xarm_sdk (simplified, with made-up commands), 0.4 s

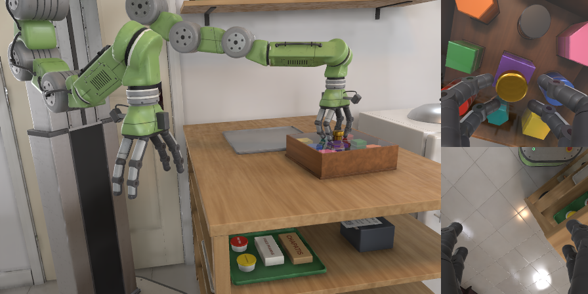R 451 -266 983, 0 0 -100, -1 100 0, 126, tips 18 -74 147, 18 74 147, -18 74 147, -18 -74 147. L 665 372 942, 0 0 -100, -46 -89 0, 54, tips 18 36 146, 18 -34 146, -18 -26 145, -18 26 145. Base. Camera 915 -769 1226, -49 83 -27, 86 50 -4
right.set_servo_cartesian([450.5, -266.4, 983.3, -179.8, 0.0, -179.5])
right.set_gripper_position(850)
right.move_thumb(18.4, -73.8, 146.7)
right.move_index(18.4, 73.7, 146.7)
right.move_middle(-18.4, 73.7, 146.7)
right.move_ring(-18.4, -73.7, 146.7)
left.set_servo_cartesian([665.2, 371.7, 941.8, -179.9, -0.2, -27.6])
left.set_gripper_position(363)
left.move_thumb(18.5, 36.0, 146.3)
left.move_index(18.4, -33.8, 145.7)
left.move_middle(-18.4, -26.4, 145.5)
left.move_ring(-18.4, 26.2, 145.5)
base.move(0.0, 0.0, 0.0)

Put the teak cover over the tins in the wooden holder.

right.set_servo_cartesian([451.0, -266.0, 983.3, -179.7, 0.0, -179.5])
left.set_servo_cartesian([664.4, 371.9, 939.2, -180.0, 0.0, -27.6])
left.set_gripper_position(353)
left.move_thumb(18.4, 34.6, 146.7)
left.move_index(18.4, -33.6, 147.0)
left.move_middle(-18.4, -31.4, 146.5)
left.move_ring(-18.4, 30.8, 145.8)
base.move(-0.1, 0.2, 0.0)
